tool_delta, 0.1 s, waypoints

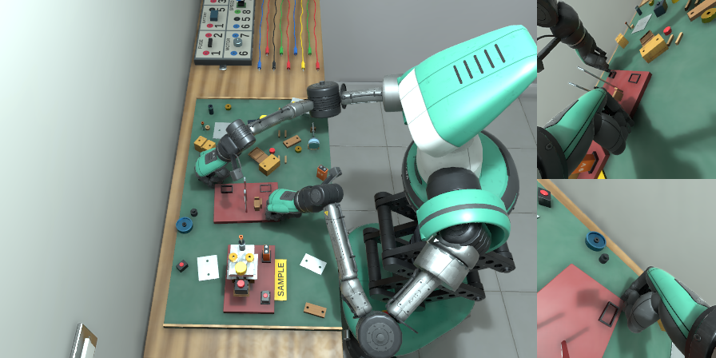R -161 1129 759, 8 100 5, -99 8 -8, 0, tips 21 44 80, 17 51 126, 6 43 74, -10 40 66, -22 39 59. L 27 1131 653, -12 99 -10, 85 5 -53, 0, tips 21 -43 80, 18 -42 122, 6 -43 75, -10 -40 66, -22 -39 59. Base. Camera 1157, 0 82 57, 100 0 0

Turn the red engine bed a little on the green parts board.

R494496501500500500500t501500500i501494498m500500500r500500500l501499501 L490499501500500500500t501499499i498489504m500500500r500500500l501501501 B500500500
